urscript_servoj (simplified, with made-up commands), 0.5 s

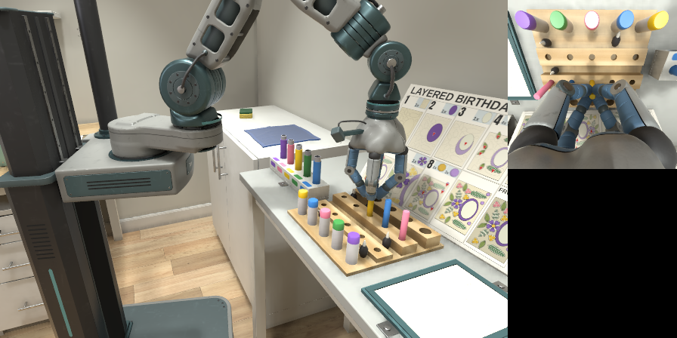R joints 28 -8 27 107 0 46 -79, 565 -207 89, 0 0 -100, 52 86 0, 6, tips 0 -12 157, 12 0 157, 0 13 158, -13 0 157. Torso joints 593. Base. Camera 255 -813 406, 9 92 -38, 99 -11 -3
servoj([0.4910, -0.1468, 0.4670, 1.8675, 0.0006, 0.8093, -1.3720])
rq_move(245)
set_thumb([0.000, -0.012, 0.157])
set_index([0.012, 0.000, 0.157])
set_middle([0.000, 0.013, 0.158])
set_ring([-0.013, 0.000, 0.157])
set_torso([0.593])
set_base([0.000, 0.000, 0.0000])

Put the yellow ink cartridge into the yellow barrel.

servoj([0.4810, -0.1493, 0.3354, 1.8473, 0.0016, 0.9606, -1.3603])
rq_move(255)
set_thumb([0.000, 0.000, 0.151])
set_index([-0.005, 0.000, 0.147])
set_middle([0.000, -0.007, 0.147])
set_ring([0.004, 0.000, 0.147])
set_base([0.000, 0.000, 0.0002])
